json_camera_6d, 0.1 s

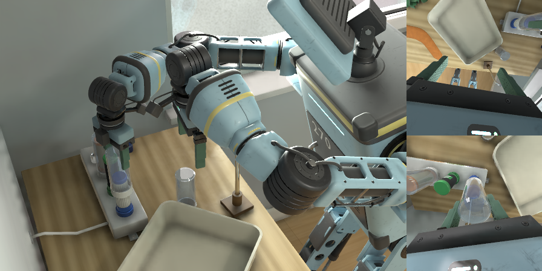R -226 61 1433, 1 77 63, 71 44 -55, 57. L -26 22 1196, 1 77 63, -33 -60 73, 110. Base. Camera 1201, -1 -77 -63
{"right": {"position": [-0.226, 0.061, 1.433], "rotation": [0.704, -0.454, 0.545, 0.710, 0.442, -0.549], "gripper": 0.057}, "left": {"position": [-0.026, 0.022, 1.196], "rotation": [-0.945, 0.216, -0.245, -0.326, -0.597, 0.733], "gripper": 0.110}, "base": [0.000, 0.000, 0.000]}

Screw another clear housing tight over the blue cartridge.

{"right": {"position": [-0.226, 0.068, 1.438], "rotation": [0.706, -0.455, 0.543, 0.709, 0.441, -0.551], "gripper": 0.046}, "left": {"position": [-0.026, 0.022, 1.196], "rotation": [-0.945, 0.216, -0.245, -0.326, -0.597, 0.733], "gripper": 0.110}, "base": [0.000, 0.000, 0.000]}
